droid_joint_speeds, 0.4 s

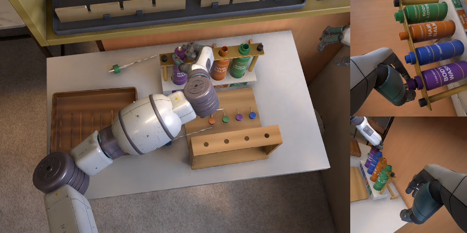R joints 114 79 -96 93 127 -40 -48, 737 -471 269, 23 20 -95, 70 64 31, 47, tips 21 24 154, 30 92 155, 5 92 155. L joints 82 23 -69 105 1 -79 -3, 825 -13 225, 69 55 -47, -62 79 2, 15, tips 22 -33 153, 23 -81 154, 9 -56 78. Torso joints 481. Base. Camera 263 77 1195, 33 -4 -94, -13 -99 0

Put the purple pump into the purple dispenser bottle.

[0.00, 0.00, 0.00, 0.00, 0.00, 0.00, 0.00, 0.60, 0.000, 0.000, 0.000, 0.000, 0.000, 0.000, 0.000, 0.000, 0.000, -0.01, 0.00, 0.00, 0.01, -0.01, 0.00, 0.00, 1.00, -0.001, 0.010, 0.003, -0.002, -0.009, 0.003, 0.000, 0.000, 0.000, 0.000, 0.000, 0.000, 0.000]
